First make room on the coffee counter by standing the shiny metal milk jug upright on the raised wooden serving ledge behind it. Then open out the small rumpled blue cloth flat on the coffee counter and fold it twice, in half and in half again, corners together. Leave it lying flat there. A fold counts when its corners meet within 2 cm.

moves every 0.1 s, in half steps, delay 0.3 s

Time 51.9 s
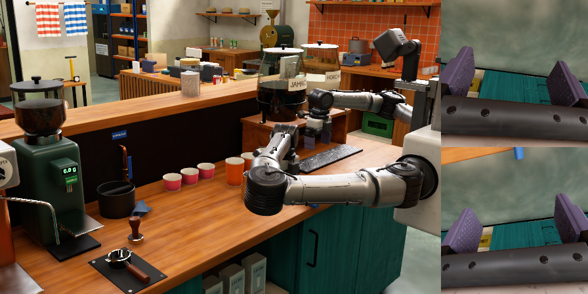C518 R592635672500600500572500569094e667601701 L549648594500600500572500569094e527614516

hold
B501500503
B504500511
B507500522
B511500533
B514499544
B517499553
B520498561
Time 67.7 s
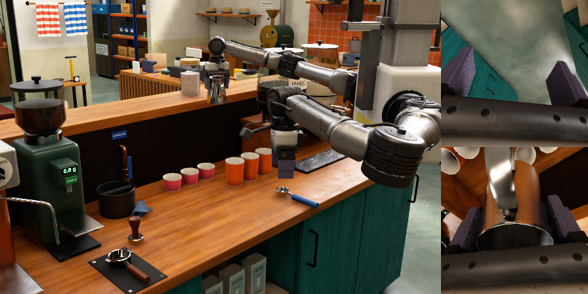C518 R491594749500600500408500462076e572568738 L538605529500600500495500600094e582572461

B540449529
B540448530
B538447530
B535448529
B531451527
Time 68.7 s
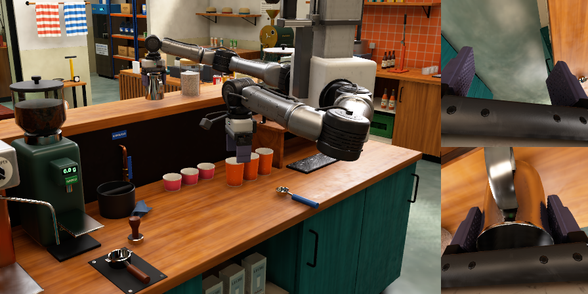C518 R420593764500600500417500444076e502568768 L510605557500600500475500597094e568572499

hold
hold
hold
hold
hold
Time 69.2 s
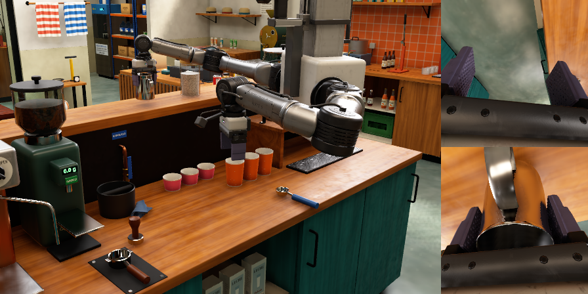C518 R412594765500600500419500442076e491568772 L507605561500600500472500596094e566572506

hold
hold
R500500500
R500504500
R500508500
R500510500
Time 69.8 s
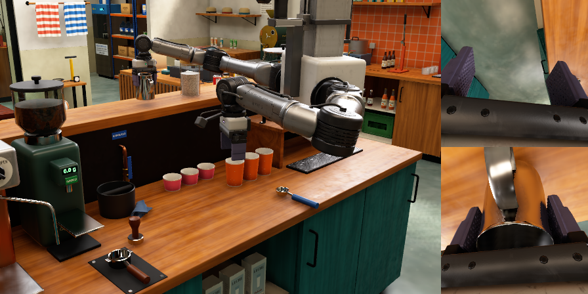C518 R412594765500600500419500442076e491568772 L507605561500600500472500596094e566572505

R500510500
R500510500
R500510500
R500510500
R500510500
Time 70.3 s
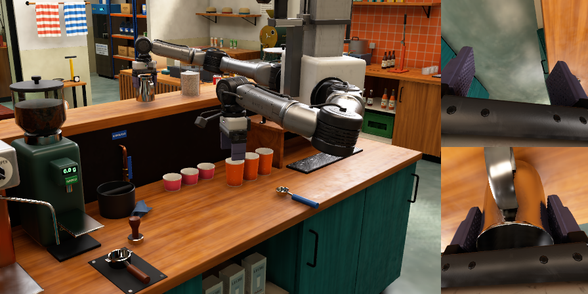C518 R412596765500600500419500442076e491569772 L507605561500600500472500596094e566572505

R498510501
R498510501
R500510500
R500510500
R500508500
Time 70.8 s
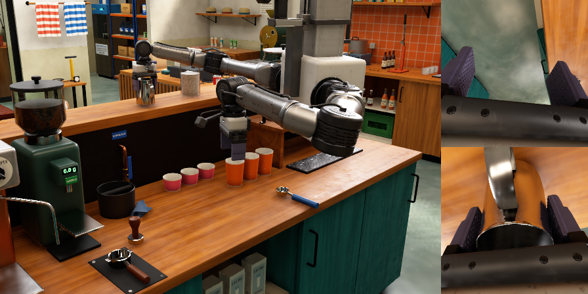C518 R412599765499600500418500442076e492570773 L507605561500600500472500596094e566572505

R500508500
R500498500
hold
hold
hold
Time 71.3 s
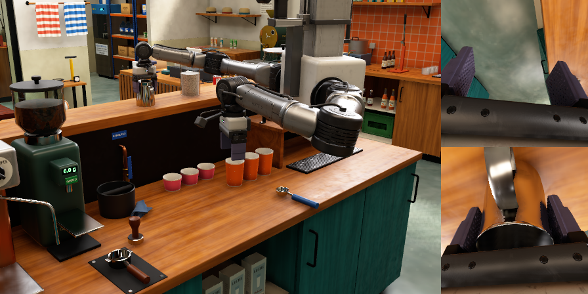C518 R412601765500600500418500442076e492571773 L507605561500600500472500596094e566572505

hold
hold
R500500500500500500518
hold
hold
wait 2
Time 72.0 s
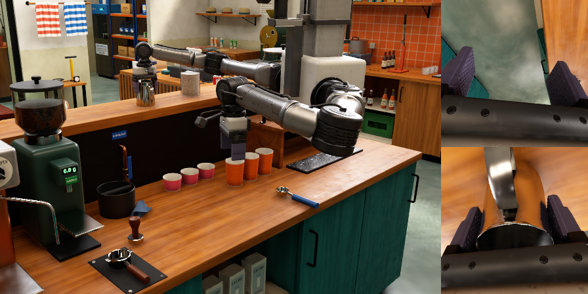C518 R412601765500600500419500442076e492571773 L507605561500600500472500596094e566572505

hold
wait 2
R500496500
R500484500
R500466500
R500440500
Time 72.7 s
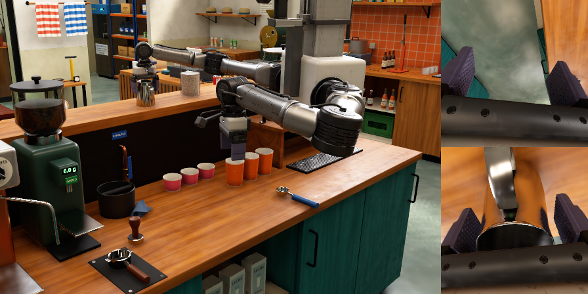C518 R412601765500600500418500442094e492571773 L507605561500600500472500596094e566572505

R500420496
R501412483
R508424463500502500500
R515460432500504500500
R520494406500506500500e496498498
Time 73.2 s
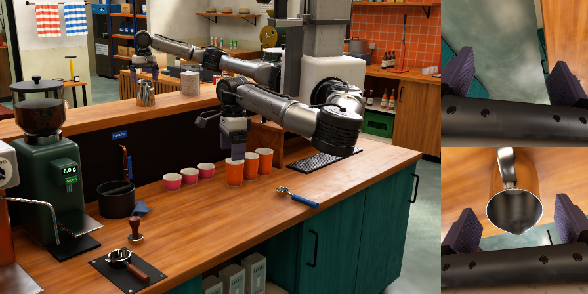C518 R412587764499600500418499442094e490566771 L507605561500600500472500596094e566572505

R522512393500506500500
R522516393499506498500
R522518393499506498500
R522518393499508498500e486494481
R522518393500508500500e483484475
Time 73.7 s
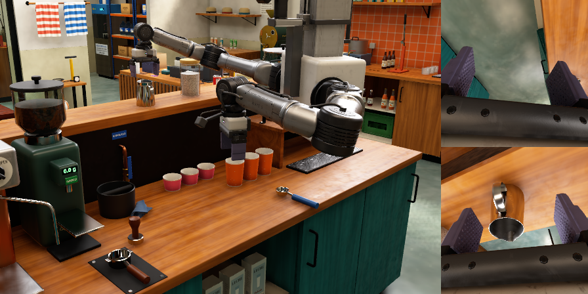C518 R416580742499600500416499446094e489563769 L507605561500600500472500596094e566572505

R521522396500506500500
R520536401499506498500
R519552409499506498495
R517568420498506501500
R514582431498506501490
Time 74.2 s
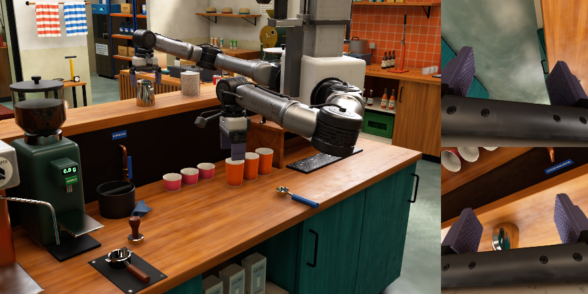C518 R422586714499600501413500451094e484563763 L507605561500600500472500596094e566572505

R512592446499506498500e488530484
R509598457499506498496
R507600461500506500500
R507600461500506500495
R509598462500506500500
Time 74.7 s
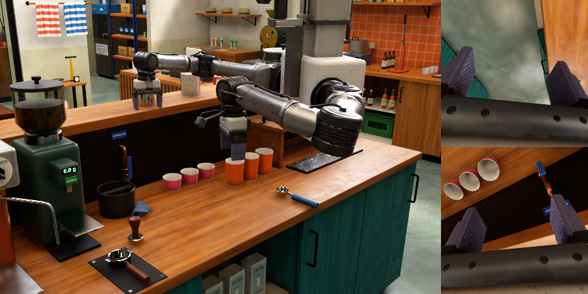C518 R426607695500600500410500456080e479570756 L507605561500600500472500596094e566572505

R508600463500506500495
R508602463498504501500e492542475
R508602463498504501496e490536471
R508600463500506500500e491544466
R508600463500506500495e492548463
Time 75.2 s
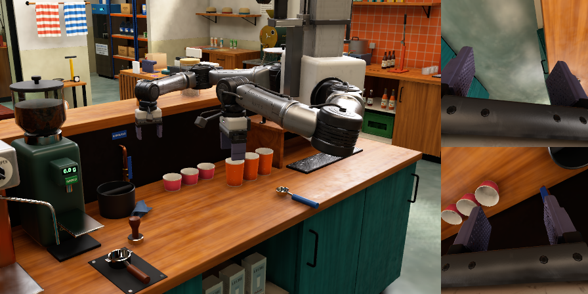C518 R428631686500600501408501461070e476582751 L507605561500600500472500596094e566572505

R509598462498506501500
R506598468500506500500
R504592476
R502584485
R503580493
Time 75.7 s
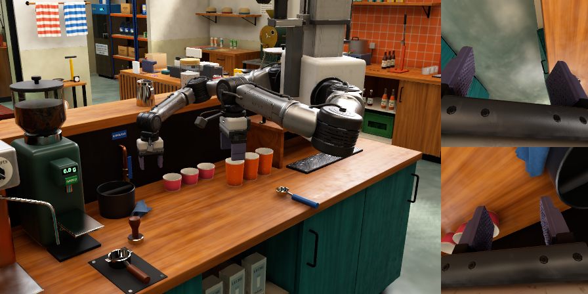C518 R430662674500600500406500467061e474594741 L507605561500600500472500596094e566572505

R501572497
R500554500
R500532500
R498514501
hold
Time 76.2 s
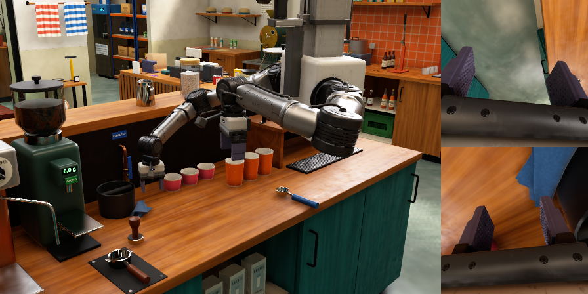C518 R430684671501600500405501467061e474606733 L507605561500600500472500596094e566572505

hold
hold
R501508497501504502490
R503518493501508502476
R503528489500510500500
R501532490500510500469e502514480
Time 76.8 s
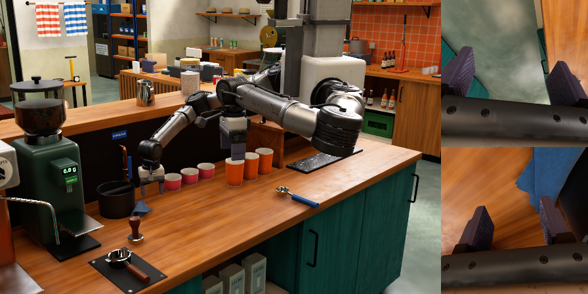C518 R430686671500600500405500467061e475609732 L507605561500600500472500596094e566572505

R502534492500508500500e502512480
R500536493498506501500
R500538496
R496536498
R495528499
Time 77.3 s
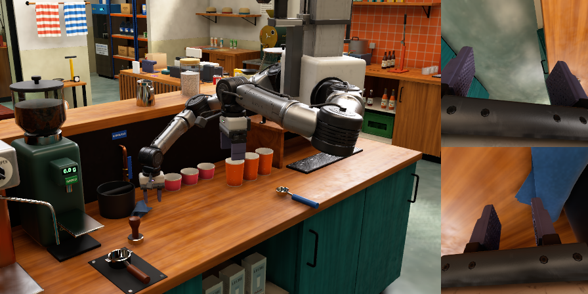C518 R431694669500600500403500475037e475612728 L507605561500600500472500596094e566572505

R492516498
R496510500
R500510500502500499470
hold
R500510500
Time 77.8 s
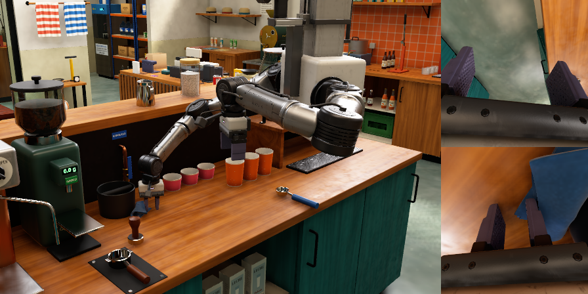C518 R429701668499600499403499477030e477616723 L507605561500600500472500596094e566572505

R495510499
R489510497
R492510498
R496510500
hold
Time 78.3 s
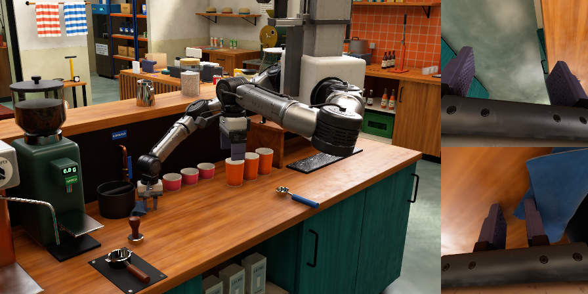C518 R428701668499600500403499477022e476617722 L507605561500600500472500596094e566572505

hold
hold
R511500503501502497500 L496508509500508504497
R518486506501504497500 L491518520502516511491
R529464508502508499500 L487528529502522515500
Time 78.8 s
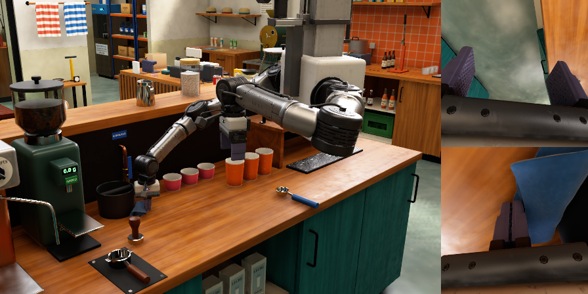C518 R425701667499600500403499477001e476617720 L507605561500600500472500596094e566572505

R534442510500512500500 L481534535503528517485
R536430509500516500500e495458557 L479538539504532519500
R538424509500518500500 L479538539504532521487
R538414505499520498500 L481536537504530521500
R540406504501524497500 L482534539505530520494
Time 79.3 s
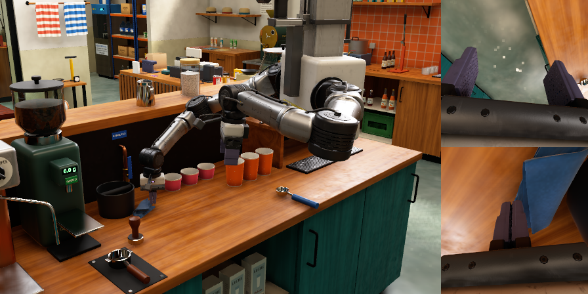C518 R432692669499600500401499484001e476613728 L504612568489599503491496600082e564575506

R539400502501526497500 L482536539504532521500
R539400502499526498500 L482536539502532520494
R539400502500526500500e500454531 L482536539502530520500
R539400502502528499500e498452524 L483534541505530520495
R538400501501528497500e499456522 L485532542505532520500
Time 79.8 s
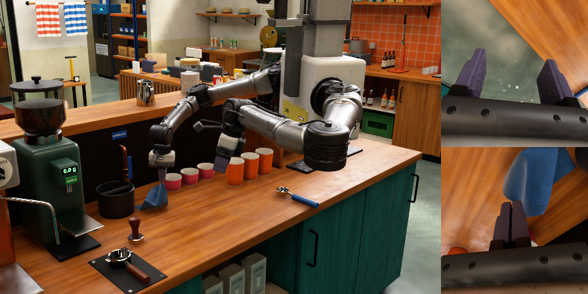C518 R442667670499600500400499505001e476602741 L498622578472595512522494597063e561581507

R540400501501526497500e501460521 L487532541502532520494
R540398501501526497500e500460516 L488532542502530520500
R539404502499526498500e500456512 L489532547504528519500
R542422503500528500500e502464515 L490538557505520516500
R547446504502528499500 L492544568506512510500
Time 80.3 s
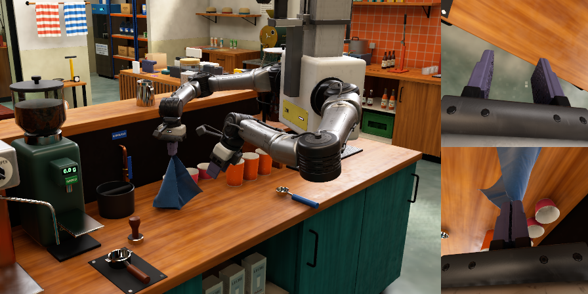C518 R453641670500600500404500529001e476590748 L494631589461588525550497587050e558589509

R547484504501524497500 L497550579506508506500e448548538
R543516505499518498500 L498552590506506506500e443556549
R533530504500514500500 L503552597505506509500e445564557
R523524503500510500500 L505550597505506509500
R512514500 L504548596507508508500
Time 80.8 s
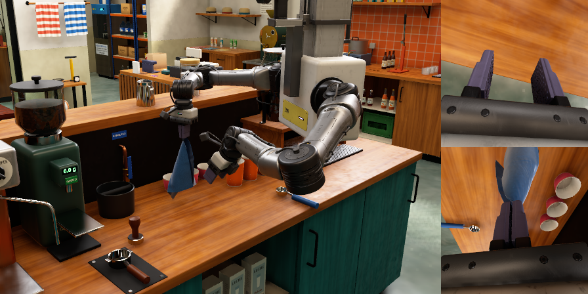C518 R465627671501600500414500551001e476583751 L492642608456582536563500578050e549599516

L504548596507508508500
R500500500 L504546591506506506500
L504542580506506506500
L504530556
L503518536502504503500e489518528
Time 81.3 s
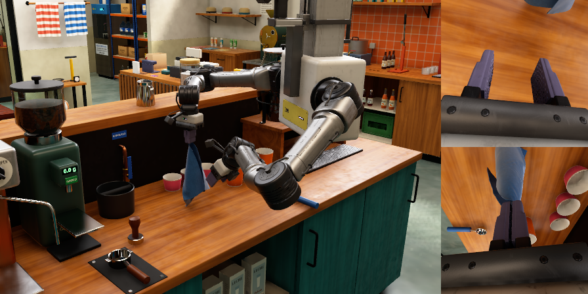C518 R469631671501600500417500556001e477586752 L493655631453577543567500574050e537618533

L500508516501502502500
R500500500
hold
hold
hold
